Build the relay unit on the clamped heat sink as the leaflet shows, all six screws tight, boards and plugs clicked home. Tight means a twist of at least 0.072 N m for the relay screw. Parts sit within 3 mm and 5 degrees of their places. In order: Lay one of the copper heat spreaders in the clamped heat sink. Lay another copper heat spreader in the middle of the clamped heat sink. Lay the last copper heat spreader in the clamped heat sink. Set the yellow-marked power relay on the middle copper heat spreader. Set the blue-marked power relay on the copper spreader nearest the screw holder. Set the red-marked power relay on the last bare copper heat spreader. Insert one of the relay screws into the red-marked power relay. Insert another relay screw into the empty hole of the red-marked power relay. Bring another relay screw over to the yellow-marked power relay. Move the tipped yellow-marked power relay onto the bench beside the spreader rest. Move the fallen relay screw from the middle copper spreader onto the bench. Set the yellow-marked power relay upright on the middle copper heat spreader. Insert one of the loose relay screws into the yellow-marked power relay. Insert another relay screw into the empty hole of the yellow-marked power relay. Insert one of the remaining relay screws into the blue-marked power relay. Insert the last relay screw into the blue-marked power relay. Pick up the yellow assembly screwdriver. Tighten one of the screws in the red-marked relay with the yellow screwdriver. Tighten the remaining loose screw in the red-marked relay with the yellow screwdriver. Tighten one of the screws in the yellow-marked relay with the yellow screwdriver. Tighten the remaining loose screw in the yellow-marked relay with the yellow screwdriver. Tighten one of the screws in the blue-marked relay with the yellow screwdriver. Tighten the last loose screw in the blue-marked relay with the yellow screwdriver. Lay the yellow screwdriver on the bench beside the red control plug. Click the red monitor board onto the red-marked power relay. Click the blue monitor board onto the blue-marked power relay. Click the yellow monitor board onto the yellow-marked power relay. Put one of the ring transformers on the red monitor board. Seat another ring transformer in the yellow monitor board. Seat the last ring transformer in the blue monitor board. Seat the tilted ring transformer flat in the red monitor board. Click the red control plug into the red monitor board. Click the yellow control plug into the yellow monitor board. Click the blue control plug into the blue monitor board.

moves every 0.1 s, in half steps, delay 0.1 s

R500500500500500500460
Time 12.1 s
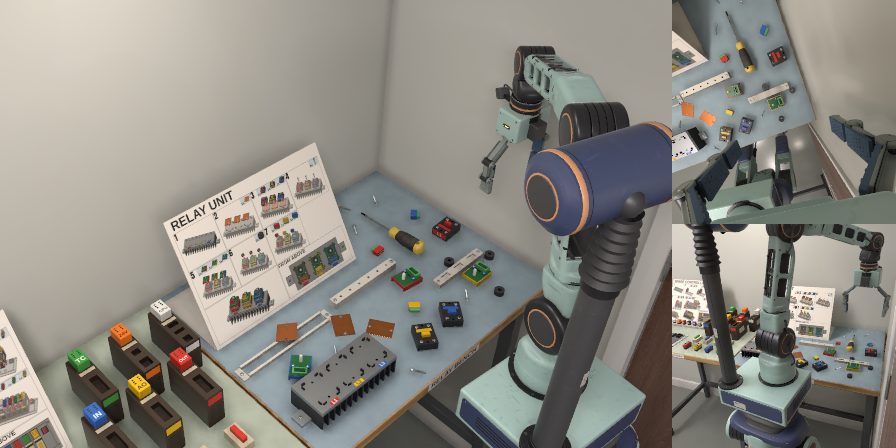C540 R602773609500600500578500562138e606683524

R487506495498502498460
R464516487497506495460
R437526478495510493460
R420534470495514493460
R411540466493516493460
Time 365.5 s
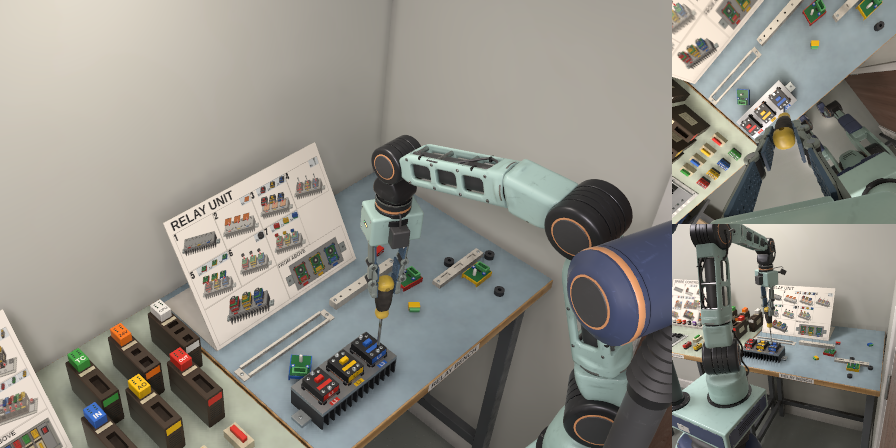C540 R532776530500600497593502537031e593685472

R504500501500394498500
R504500503500394498500
R504500503500394500500
R504500503500394500500e498502498
R502500502500396500500
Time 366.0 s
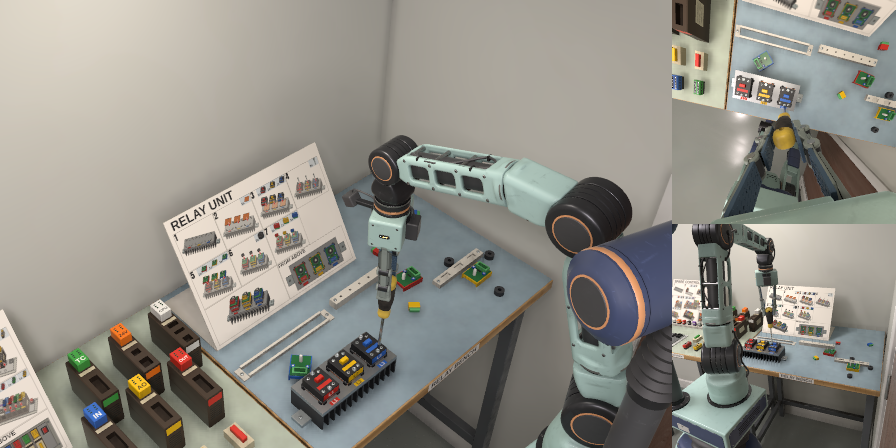C540 R533776531503600498519501598031e593685474

R500500502500396500500
R501500506500394500500
R501500506500398500500
R499500504500396500500
R498500502500394500500
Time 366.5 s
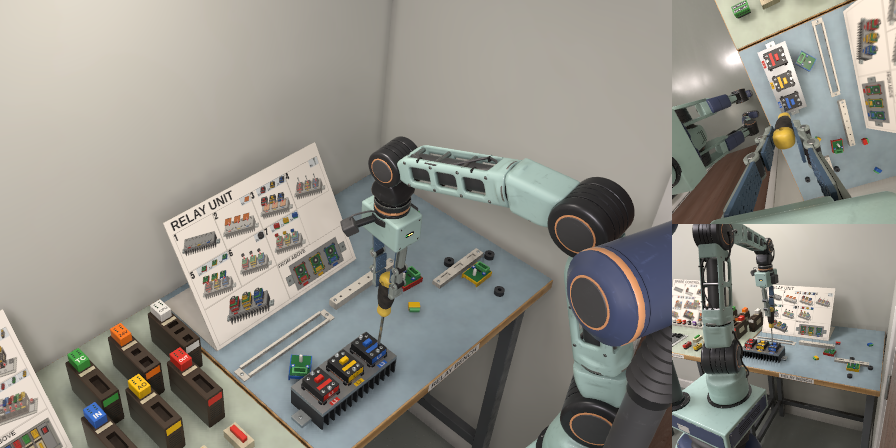C540 R533776532503600501430501571031e594685474

R498500502500394500500
R497500504500396500500
R498502502500402500500
R498508500500440500500
R498512500
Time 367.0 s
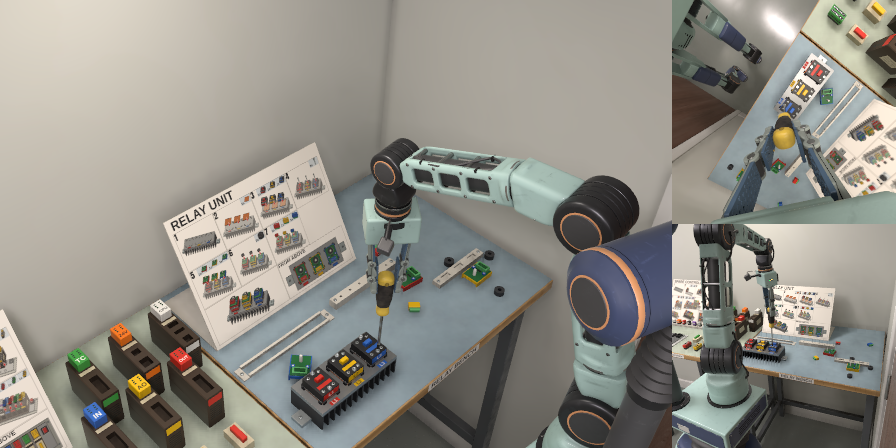C540 R533776532501600503401501487031e596685474

R500510502
R500506500500500500500
hold
hold
R500506500500544500500
R502506500500588500500
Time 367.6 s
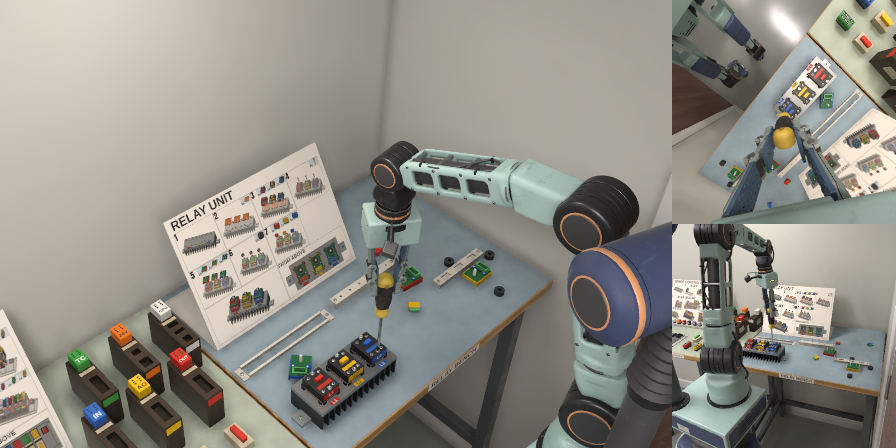C540 R533777532501600503401501486031e596685474

R502506498500606500500
R503506496500606500500
R503506496500606500500
R501506496500606500500
R501506496500606500500
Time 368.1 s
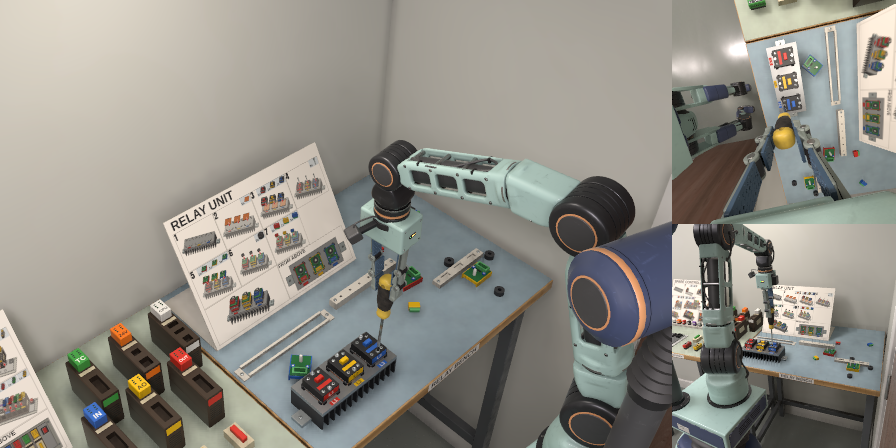C540 R533777531503600501432501573031e594685474

R499506496500608500500e487502493
R499506496500608500500
R497506495500606500500
R498506498500606500500
R496506497500608500500
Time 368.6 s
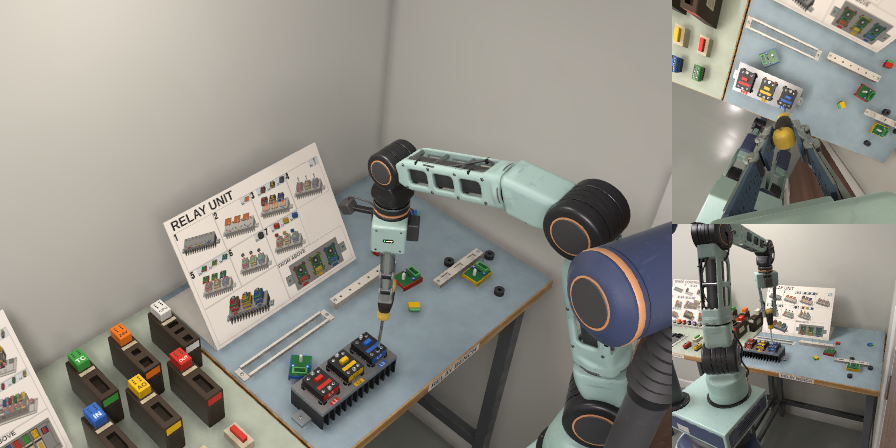C540 R533778530503600499523501597031e592686473

R496506499500608500500
R496506499500606500500
R496506499500606500500
R496506499500608500500
R496504499500606500500
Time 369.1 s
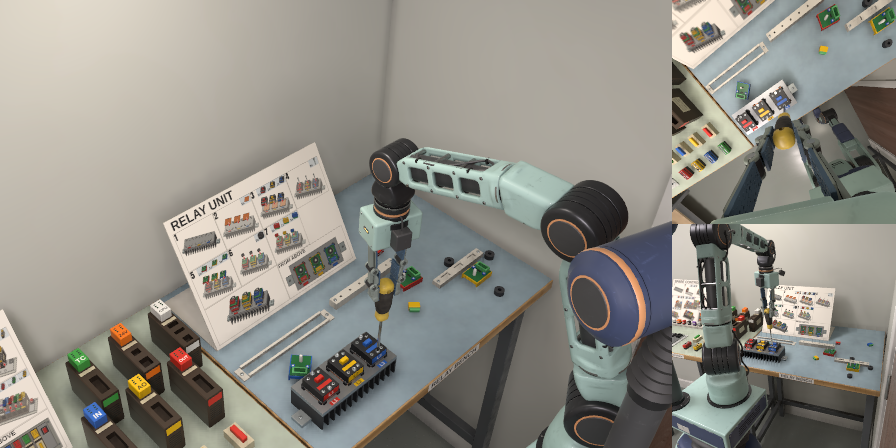C540 R532778530500600497594501535031e591686472

R498504502500606500500
R498504502500606500500
R497504504500608500500
R497504504500606500500e494500489
R497504504500606500500
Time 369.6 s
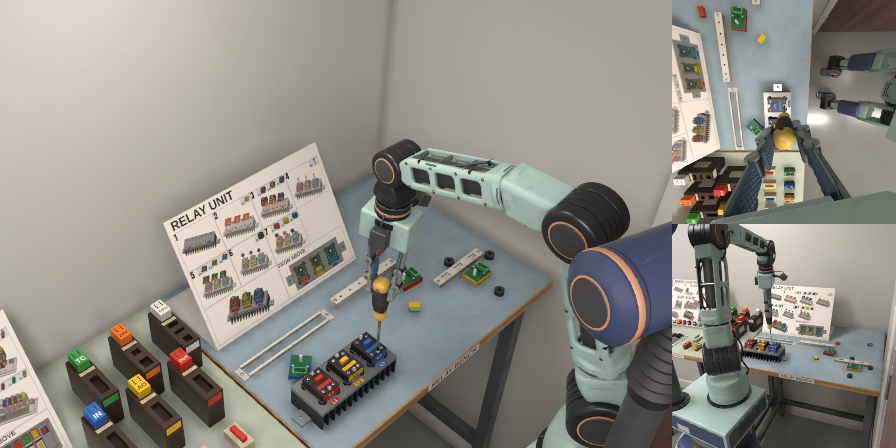C540 R531778531497600498581501442031e592686471

R499504504502608500500
R499502504502600500500
R502494502500562500500
R500486500500516500500
R500486498500460500500
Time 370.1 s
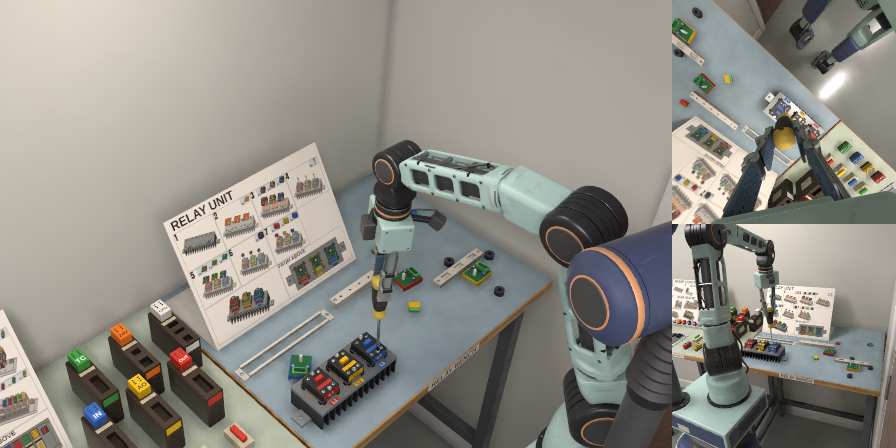C540 R531777531497600500519501402031e591686469

R499494496500418500500
R500500498500400500500
R501500496500396500500
R503500496500396500500
R503500496500394500500
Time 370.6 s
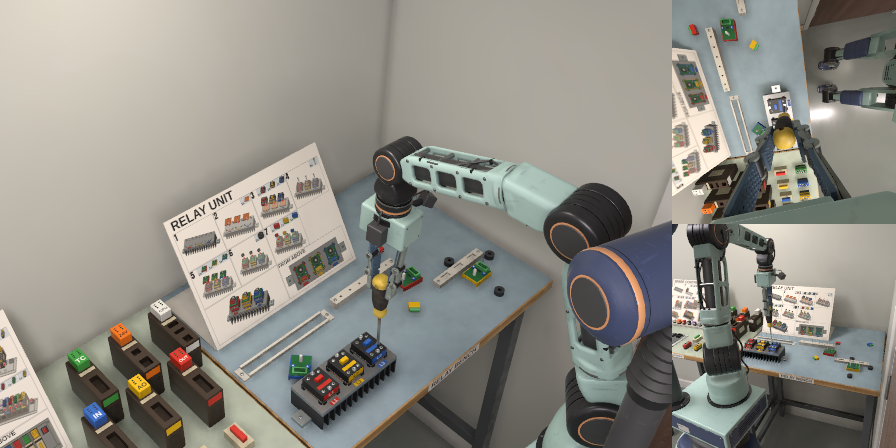C540 R531776530497600499583501444031e592685470

R502500498498396500500
R502500498498396500500
R504502499500396500500
R504500499500396500500
R504500499500396500500
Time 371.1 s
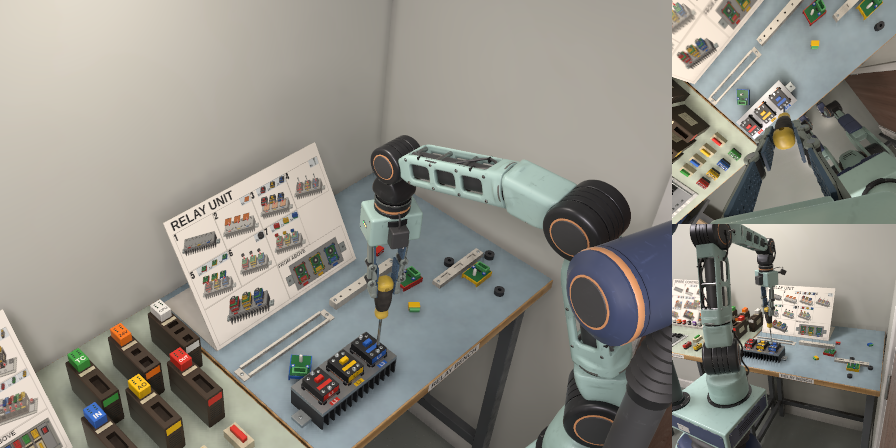C540 R532776530500600497592501538031e592686472

R504500501500396500500e496500499
R504500503500396500500
R502500502500394500500
R503500505500394500500
R503500505500394500500
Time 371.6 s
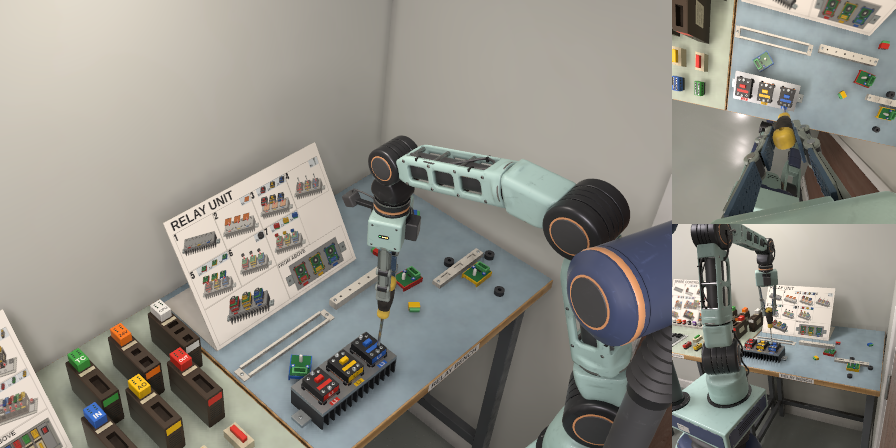C540 R533776530503600498520502598031e592686473

R501500504500396500500
R500500502500396500500
R499500504500396500500
R499500504500394500500
R498500502500396500500
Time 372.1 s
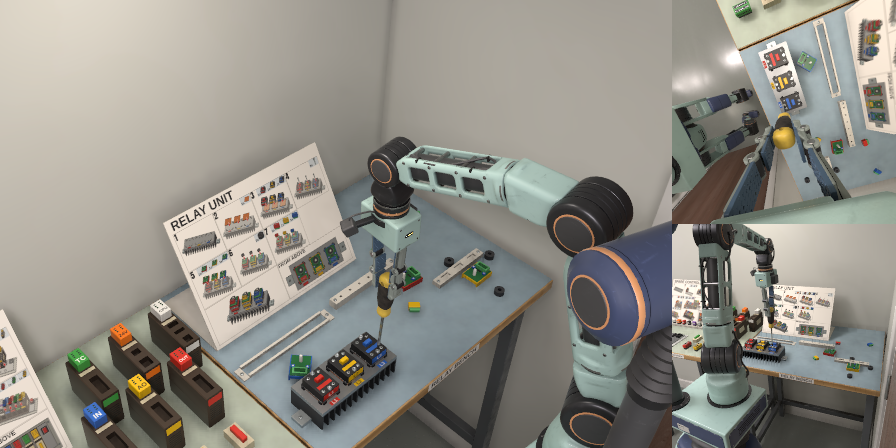C540 R533776532503600501429502571031e594685474

R498500502500396500500
R497498504500398500500
R497500504500404500500
R498508502500438500500
R500514498
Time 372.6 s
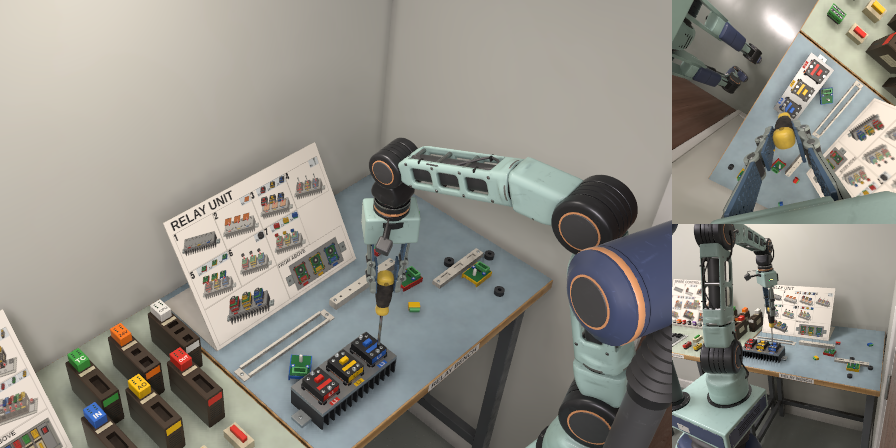C540 R532776532501600503401502487031e596685475

R500512500
hold
hold
R502506500500542500500
R504506499500582500500
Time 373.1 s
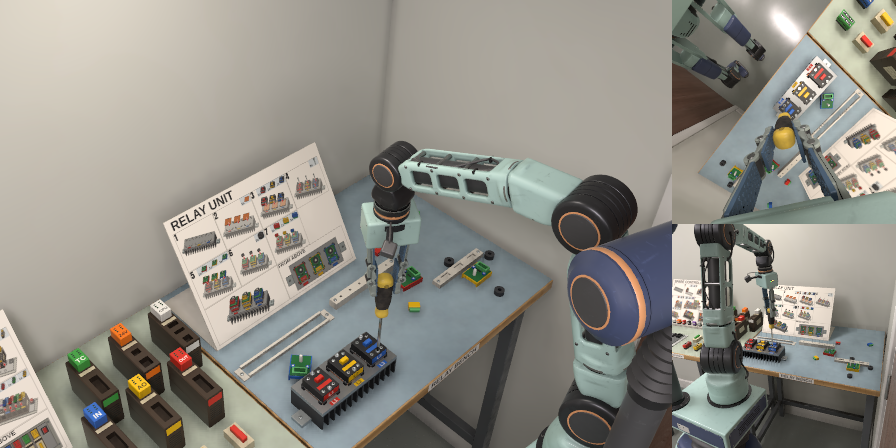C540 R532778532501600503401502486031e595685475

R504506499500600500500
R503506496500602500500e487502493
R501506496500600500500
R501506496500602498500
R501506496500602500500
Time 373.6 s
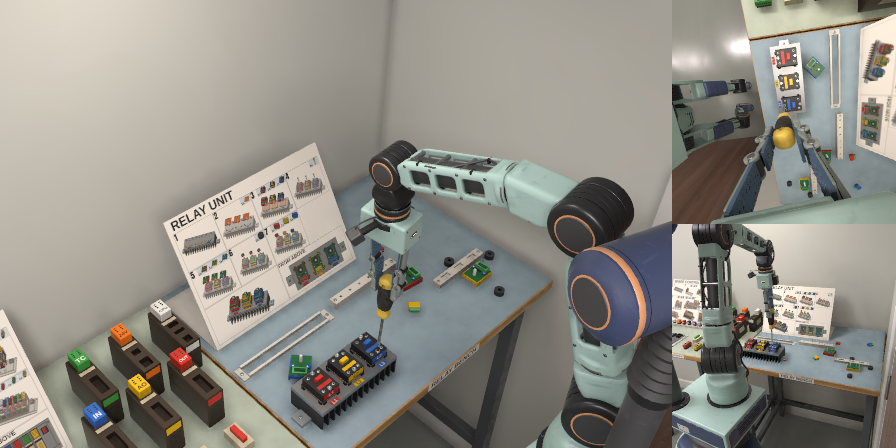C540 R533778531503600501428501569031e594685474

R501506496500600500500
R499506496500602500500
R498506498500602500500
R498506498500602500500
R496506497500602500500
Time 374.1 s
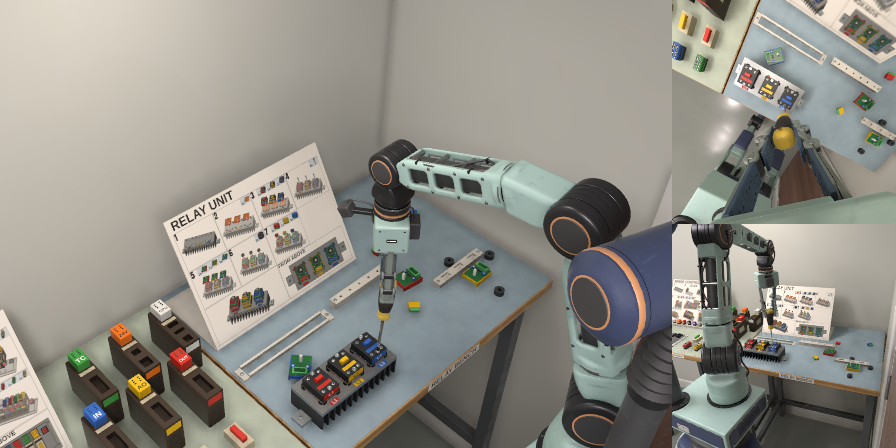C540 R533778531503600498511501599031e593685473

R496504497500602500500
R496504499500602500500
R496504499500600500500
R496504499500594500500
R498504500500560500500
